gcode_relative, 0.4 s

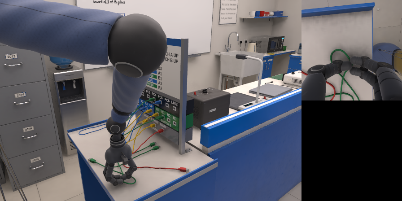R 533 -332 817, 0 0 -100, -98 19 0, 0, tips 0 -10 159, 15 5 160, -15 5 161. Base. Camera 181 -1051 1464, 55 76 -34, 80 -59 -2

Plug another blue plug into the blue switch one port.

G91 G1 X0.6 Y-0.8 Z-5.3 A0.0 B0.0 C0.0 S0.5
